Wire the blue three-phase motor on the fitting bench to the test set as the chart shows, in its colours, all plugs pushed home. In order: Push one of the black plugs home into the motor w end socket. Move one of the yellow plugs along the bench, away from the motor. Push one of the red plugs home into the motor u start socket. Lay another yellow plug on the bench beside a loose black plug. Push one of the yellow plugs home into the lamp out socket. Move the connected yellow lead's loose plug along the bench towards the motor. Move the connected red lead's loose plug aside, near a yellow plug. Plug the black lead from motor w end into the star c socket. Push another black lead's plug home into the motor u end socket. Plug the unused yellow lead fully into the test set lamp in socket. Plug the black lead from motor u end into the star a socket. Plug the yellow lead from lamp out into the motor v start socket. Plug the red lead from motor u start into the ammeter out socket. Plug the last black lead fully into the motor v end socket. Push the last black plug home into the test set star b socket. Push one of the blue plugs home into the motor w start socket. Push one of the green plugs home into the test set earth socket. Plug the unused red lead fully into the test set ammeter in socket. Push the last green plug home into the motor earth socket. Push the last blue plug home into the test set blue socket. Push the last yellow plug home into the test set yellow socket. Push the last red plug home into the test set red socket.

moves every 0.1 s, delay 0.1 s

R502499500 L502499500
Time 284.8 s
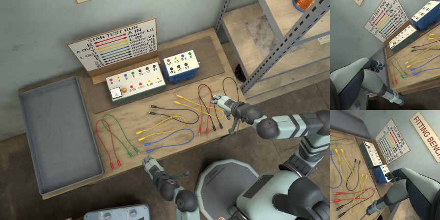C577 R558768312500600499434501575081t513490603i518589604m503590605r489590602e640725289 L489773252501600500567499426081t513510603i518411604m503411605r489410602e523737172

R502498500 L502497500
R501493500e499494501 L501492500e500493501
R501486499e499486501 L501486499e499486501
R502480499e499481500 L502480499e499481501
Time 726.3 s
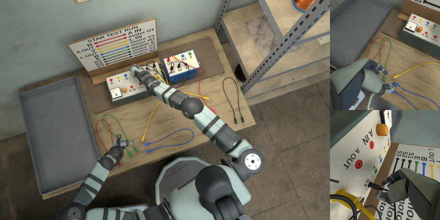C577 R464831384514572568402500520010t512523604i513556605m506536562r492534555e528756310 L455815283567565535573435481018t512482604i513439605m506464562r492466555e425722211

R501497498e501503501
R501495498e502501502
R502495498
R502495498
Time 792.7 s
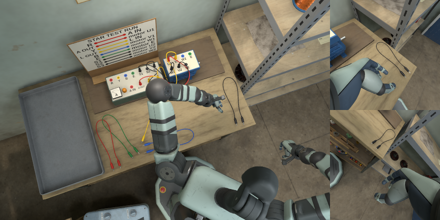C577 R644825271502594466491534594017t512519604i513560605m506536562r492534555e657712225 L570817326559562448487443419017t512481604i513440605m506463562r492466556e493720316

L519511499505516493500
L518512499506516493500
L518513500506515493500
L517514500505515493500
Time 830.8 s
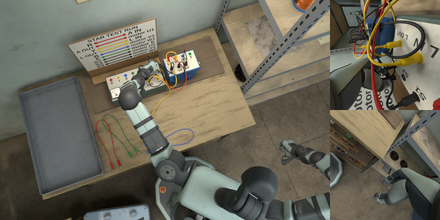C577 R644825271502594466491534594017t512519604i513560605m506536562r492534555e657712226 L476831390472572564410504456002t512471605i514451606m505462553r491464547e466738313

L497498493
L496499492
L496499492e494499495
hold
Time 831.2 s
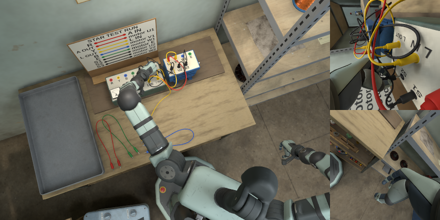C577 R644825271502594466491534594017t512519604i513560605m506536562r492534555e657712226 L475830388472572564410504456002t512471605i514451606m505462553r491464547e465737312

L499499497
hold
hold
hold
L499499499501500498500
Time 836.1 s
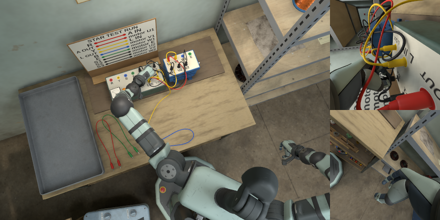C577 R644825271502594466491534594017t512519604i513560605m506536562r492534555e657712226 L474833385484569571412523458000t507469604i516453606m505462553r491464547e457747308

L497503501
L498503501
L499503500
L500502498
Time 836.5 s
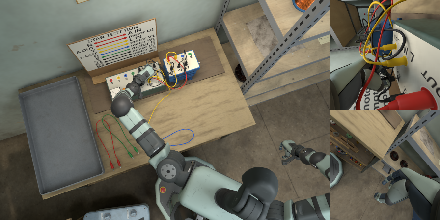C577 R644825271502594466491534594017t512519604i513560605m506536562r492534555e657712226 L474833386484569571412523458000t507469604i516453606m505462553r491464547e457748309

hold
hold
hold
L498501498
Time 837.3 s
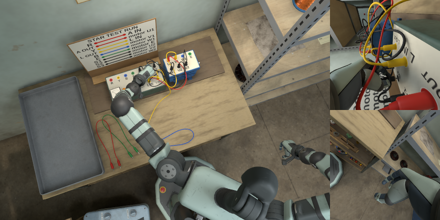C577 R644825271502594466491534594017t512519604i513560605m506536562r492534555e657712226 L474833386484569571412523457000t507469604i516453606m505462553r491464547e457747309

L500502498
L500502497
L499502496
L498502497
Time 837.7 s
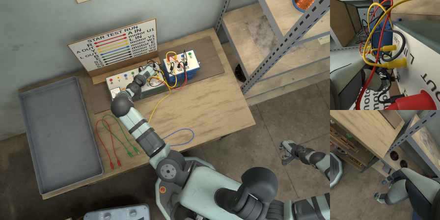C577 R644825271502594466491534594017t512519604i513560605m506536562r492534555e657712226 L474833385484569571412523457000t507469604i516453606m505462553r491464547e457747309

L496502497
L496502498
L496503500
L497503501
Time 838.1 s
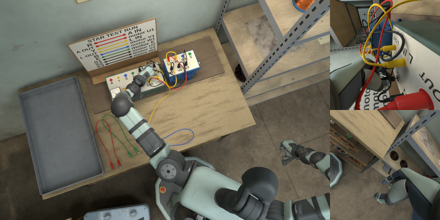C577 R644825271502594466491534594017t512519604i513560605m506536562r492534555e657712226 L474833385484569571412523458000t507469604i516453606m505462553r491464547e457748309

L498503500
L499503499
L499501498
hold
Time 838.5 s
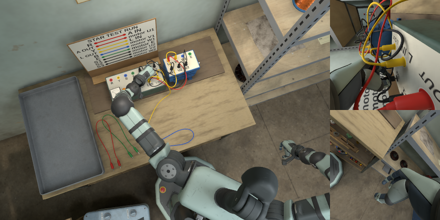C577 R644825271502594466491534594017t512519604i513560605m506536562r492534555e657712226 L474833386484569571412523457000t507469604i516453606m505462553r491464547e457748309

hold
L499501498
hold
hold
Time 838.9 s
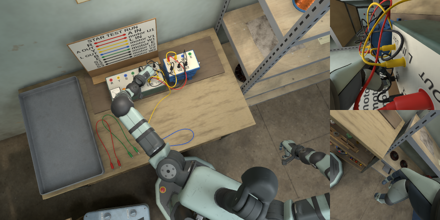C577 R644825271502594466491534594017t512519604i513560605m506536562r492534555e657712226 L474833386484569571412523457000t507469604i516453606m505462553r491464547e457748309

L499500499t507483494i501519492m500500501r500500501
L499498500500501501500t506492498i500510496m500501504r500501504
L499493502498506506500t506503500i499497499m500501507r500502506
L499487503497510510500t505506501i499492500m500499506r500501505
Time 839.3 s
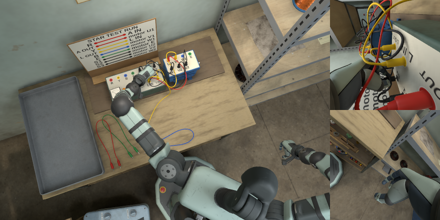C577 R644825271502594466491534594017t512519604i513560605m506536562r492534555e657712226 L474833386484569570411521459000t508471604i515453606m505463555r491465549e457748309

L500485503496512512500t504506500i498491500m500500505r500501505
L500489502496512512500i498493500m500500504
L500494501498507507500i498498500
L500497499499502502500i499501500r500500501
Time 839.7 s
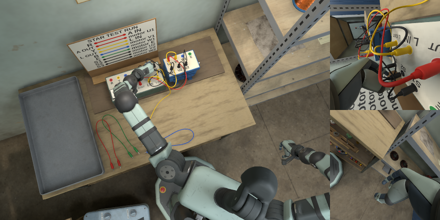C577 R644825271502594466491534594017t512519604i513560605m506536562r492534555e657712226 L473829388484570569404504474010t513476604i513444605m505463562r492466555e462740311

hold
Lt499499500i500502500
Lt499496500i500505500
Lt499496500i500506500
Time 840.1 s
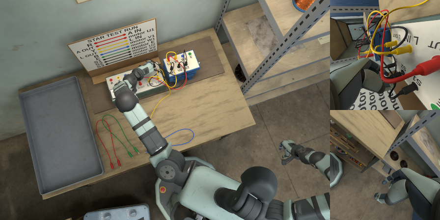C577 R644825271502594466491534594017t512519604i513560605m506536562r492534555e657712225 L473828388484571569403503474009t513476604i513445606m506463563r492466555e463739312

Lt500496500i501506500
Lt500496500i501506500
Lt500496500i501506500
Lt500496500i501506499
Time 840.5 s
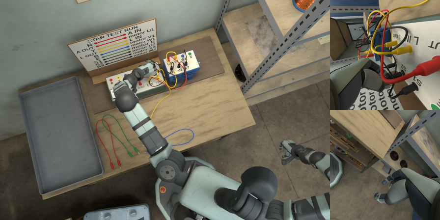C577 R644825271502594466491534594017t512519604i513560605m506536562r492534555e657712225 L473828388484571569403503474001t513471604i513452606m506463563r492466555e463740312

Lt500498500
Lt500493498i501509497m500500498r500500499
Li501509497m500500497r500500497
hold
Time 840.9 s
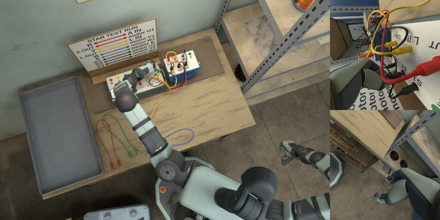C577 R644825271502594466491534594017t512519604i513560605m506536562r492534555e657712225 L473828388484571569403503474000t512470605i514455606m506463561r492466554e463740312

Lt501493498m500500497
Lm500500497r500500498
Lr500500498
Lm500500497r500500498
hold
Lm500500498r500499498
L501500499
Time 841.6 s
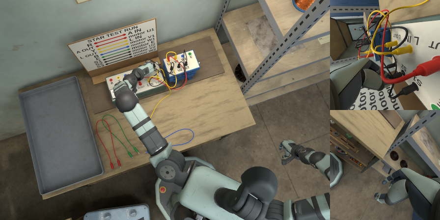C577 R644825271502594466491534594017t512519604i513560605m506536562r492534555e657712225 L473828388484571569403503474000t513470605i514455606m506463556r492466550e463740312

L502500498
L502501497t501492497i502509497
L500504497t501490497i502510496m500500499r500499499
L499506498t501489497i502512496
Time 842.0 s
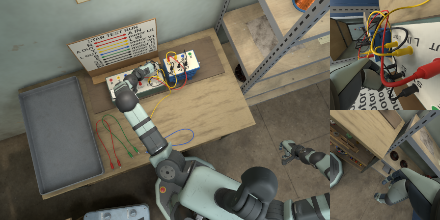C577 R644825271502594466491534594017t512519604i513560605m506536562r492534555e657712226 L474828387484571569403503474000t512470604i514455606m506463555r492465549e463739312

L498509498t502488496i502513495m500499498r500499499
L497511498t502487495i502515494
L496512498t503485495i503517493r500500499
L495512497
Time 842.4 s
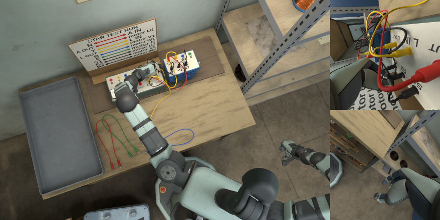C577 R644825271502594467491533594017t512519604i513560605m506536562r492534555e657712226 L474829387485570570403504475000t510469604i516454606m506462553r491464548e463741312

L495509498
L495507497499500501500
L495507497
hold
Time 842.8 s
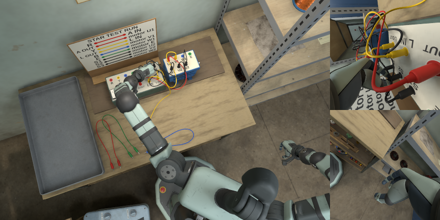C577 R644825271502594467491534594017t512519604i513560605m506536562r492534555e657712226 L474831387484570570403503475000t505470604i514454606m506462553r492464547e462742312

hold
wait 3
L498503499
L500500499
L500500499e499498499
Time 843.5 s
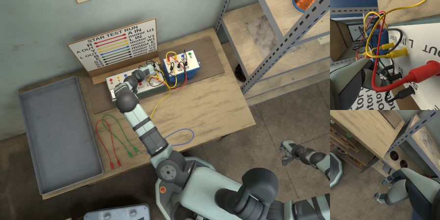C577 R644825271502594467491534594017t512519604i513560605m506536562r492534555e657712226 L474831387484570570403503475000t506470604i514454606m506462553r492464547e463742312

L499500499
hold
hold
hold
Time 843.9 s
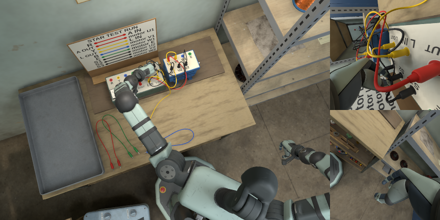C577 R644825271502594466491534594017t512519604i513560605m506536562r492534555e657712226 L474830387484570569403503475000t507470604i515455606m506462553r492464547e462741312

Lt506489497i501511496m500501502r500501502
Lt506499499i499499498m500501506r500502505
Lt505506500i498491499m500500506r500501505
Lt506506500i498490499m500500505r500501505
Lt506506501i499490500m500500504r500500504
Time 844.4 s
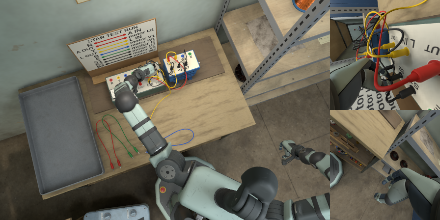C577 R644825271502594466491534594017t512519604i513560605m506536562r492534555e657712226 L474830387484570569403503475002t508472604i514452605m506463558r492466551e462741312

Lt504504500i499496500
Lt503503500i500499500r500500502
Li500501500
Lt501501500
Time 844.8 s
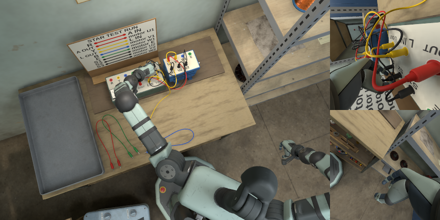C577 R644825271502594466491534594017t512519604i513560605m506536562r492534555e657712226 L474831387484571569403503475012t514478604i512444605m506463562r492466555e462741312

hold
Lt499500500
hold
Lt499500501
L500497497t499500501
L500495496t499499501
L500494496
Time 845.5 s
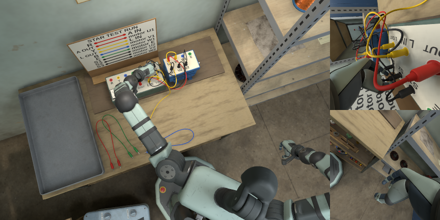C577 R644825271502594466491534594017t512519604i513560605m506536562r492534555e657712226 L474830387484571569403503475012t513478605i513445605m506463562r492466556e462741312

L500494497
hold
L501498498t500500499
hold
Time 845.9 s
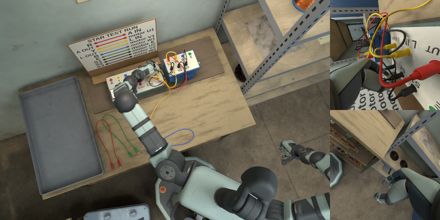C577 R644825271502594466491534594017t512519604i513560605m506536562r492534555e657712226 L474829386484571569403503475010t513476605i513445605m506463562r492466556e462739311

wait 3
L499499501t500499500i500502500
L499499504t500494499i501506499m500500499r500500499
Lt500498500i500502500m500500501r500501500
Lt500497500i501504500r500501500
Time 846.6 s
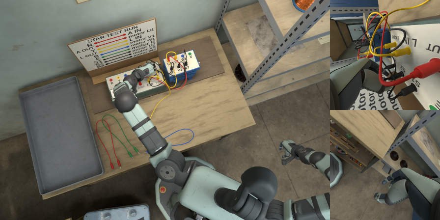C577 R644825271502594466491534594017t512519604i513560605m506536562r492534555e657712226 L473829387484570569403503475007t513475604i513447605m506463562r492466555e462740311

Lt500498501i500503501r500500501
hold
L500499499t500497500i500505500
Lt500495500i501506500
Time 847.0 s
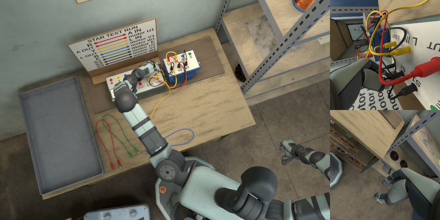C577 R644825271502594466491534594017t512519604i513560605m506536562r492534555e657712226 L473829387484571569403503475003t513472605i513450606m506463563r492466556e462740311

Lt500495500i501506500
Lt500499500i501503499r500500499
L500499498t500492498i501509497m500500499
Lt501488496i502513495m500500497r500500497
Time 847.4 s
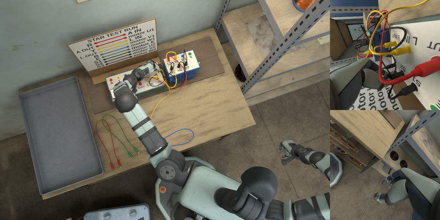C577 R644825271502594466491534594017t512519604i513560605m506536562r492534555e657712226 L473829387484570569403503475000t513470605i514454606m506463563r492466556e462740311

Lt501487495i502514495
Lm500500497r500500497
Lt501488496m500500497
Lr500500498
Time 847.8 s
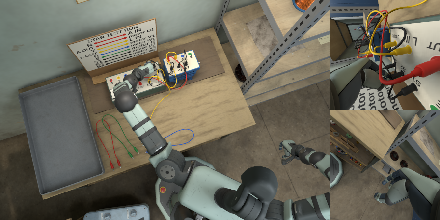C577 R644825271502594466491534594017t512519604i513560605m506536562r492534555e657712226 L473829387484570569403503475000t512468604i514456606m506463560r492466553e462740311

Lm500500497r500500498
hold
Lm500500498r500500498
Lm500500498r500499498
hold
L500500499m500500498r500499498
L500501499
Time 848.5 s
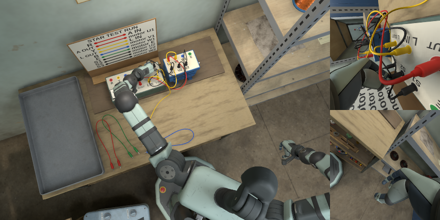C577 R644825271502594466491534594017t512519604i513560605m506536562r492534555e657712226 L473829387484570569403503475000t512468605i514456606m506463555r492465549e462740311

L500503499t502487496r500499499
L499505499t502486495i503515494m500499499r500499499
L498507499t502485494i503516493
L497509499
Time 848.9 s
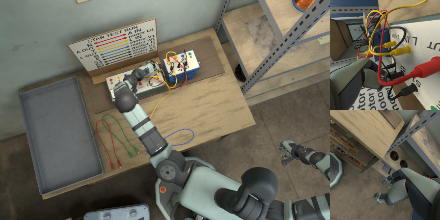C577 R644825271502594466491534594017t512519604i513560605m506536562r492534555e657712226 L473829388484570570403503475000t512468605i514456606m506463553r492464547e462741312

L496510498
L496510498
L495510497
L494511496
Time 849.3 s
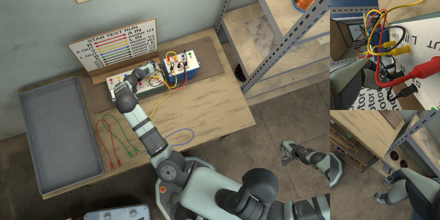C577 R644825271502594467491533594017t512519604i513560605m506536562r492534555e657712226 L474830388485569570403504475000t511467604i514456606m506462553r492464547e462742312

hold
hold
hold
hold
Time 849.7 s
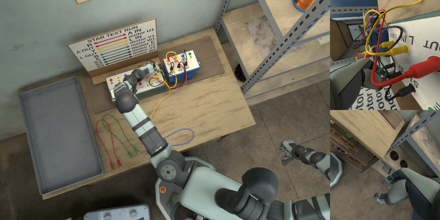C577 R644825271502594466491534594017t512519604i513560605m506536562r492534555e657712226 L473831388485569570403504475000t511466604i514457605m506462553r492464547e462743312

hold
L498502498
L500497499
L500497499t503492497i502508496m500501502r500501502
Lt502503500i500496500m500500505r500502505
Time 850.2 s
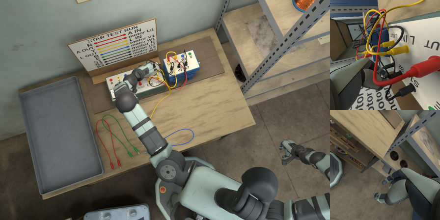C577 R644825271502594466491534594017t512519604i513560605m506536562r492534555e657712226 L473830388484570569403503475000t511466604i514457605m506462553r492464547e462742312

Lt501511501i498487500m500501508r500501506
Lt501512501i498487500m499501507r500500506
Lt500510501i498489500m499501505r500500504
Lt499506500i499495500m500500502
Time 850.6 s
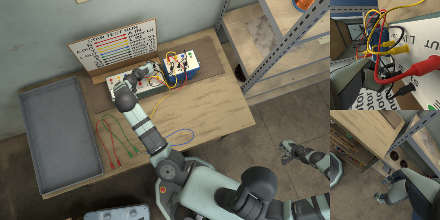C577 R644825271502594466491534594017t512519604i513560605m506536562r492534555e657712225 L473830388484571569403503475006t513474604i513448605m506463560r492466553e462741312

Lt500504500i500499500m500500501r500501501
Lt499505500i500499500
L501498494t500507500i500497500
L502497489t500507500
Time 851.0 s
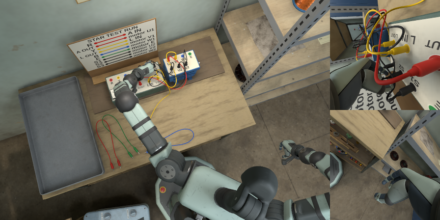C577 R644825271502594466491534594017t512519604i513560605m506536562r492534555e657712226 L473830388484571569403503475013t513479604i513443605m505463562r492466555e462741312

L503495485t500506500
L504492483t499504500
L505485481t499502500
L504480481
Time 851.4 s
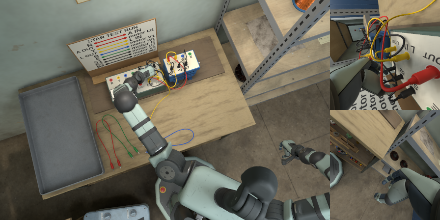C577 R644825271502594466491534594017t512519604i513560605m506536562r492534555e657712226 L474828383484570569403503475021t513485604i513440605m505463562r492466555e462737310

L502485488t500499500i500501500
L501494495t501492499i501506499m500500499r500500499
Lt501498500i500499500m500500501r500500501
Lt501499500i500499500m500500501r500500501
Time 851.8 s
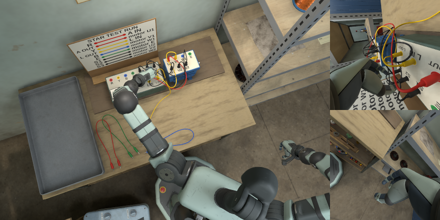C577 R644825271502594466491534594017t512519604i513560605m506536562r492534555e657712226 L475823378484570569403503475019t512484604i513442605m505463562r492466555e463730309

Lt500500501i499497501
hold
L501493496m500500499
L501484492
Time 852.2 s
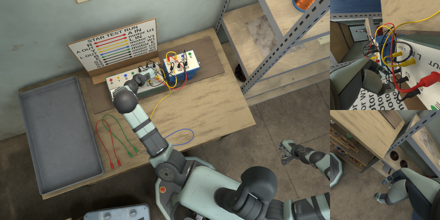C577 R644825271502594466491534594017t512519604i513560605m506536562r492534555e657712226 L475823378484571569403503475018t513482605i513440606m505464563r492466556e463730309

L501480485497502502500
L501482477492506505500
L501487472489509507500
L501492470488510507500
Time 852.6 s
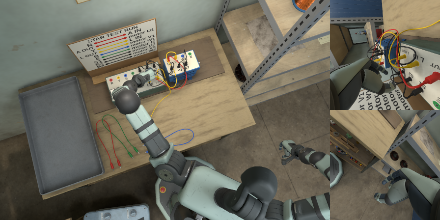C577 R644825271502594466491534594017t512519604i513560605m506536562r492534555e657712226 L476816372484574566402498479017t513481605i512440606m505464562r492466556e467721306

L501496469487511507500
L501500470487511507500
L501502470487510507500
L501503469487510508500e518491501
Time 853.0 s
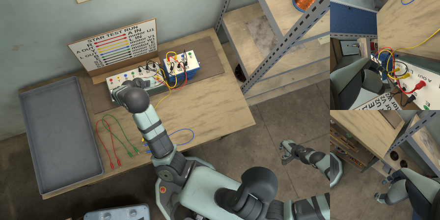C577 R644825271502594466491534594017t512519604i513560605m506536562r492534555e657712226 L476814358486583553401485496017t513481605i512440606m505464562r492466556e475713306

L501504470487510508500
L501505470486510508500
L502506470487510507500
L502507470487511507500
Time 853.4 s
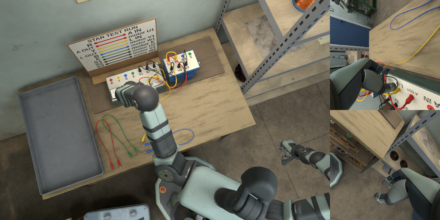C577 R644825271502594466491534594017t512519604i513560605m506536562r492534555e657712225 L476817345482591538404475515017t513481605i512440606m505464562r492466556e484710307

L501508471487511508500
L501509471487510508500
L502509470487510507500
L502510470487510507500
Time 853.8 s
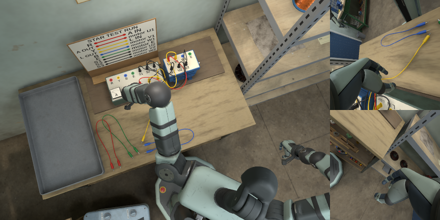C577 R644825271502594466491534594017t512519604i513560605m506536562r492534555e657712225 L477820332477594523412469536017t513481605i512440606m505464562r492466556e494710310

L501511471487510507500
L501512472487510508500
L502512472487510508500
L502513472487510507500
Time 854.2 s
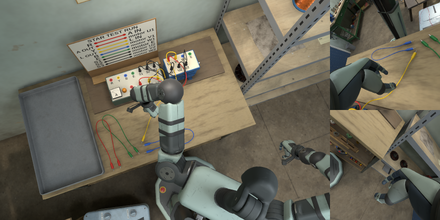C577 R644825271502594466491534594017t512519604i513560605m506536562r492534555e657712225 L477825319469594509422469555017t513481605i512440606m505464562r492466556e505715315

L502514472487510507500
L502515472487511507500
L501516473487511507500
L501517474487510507500
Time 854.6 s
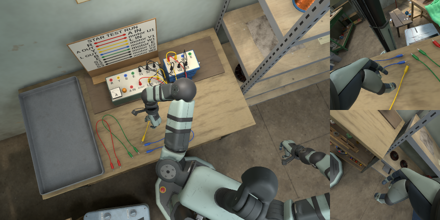C577 R644825271502594466491534594017t512519604i513560605m506536562r492534555e657712225 L478831307459591496436474572017t513481605i512440606m505464562r492466556e517724318

L502518475487510508500
L502520475487510508500
L502521476487510507500
L502523478488510507500
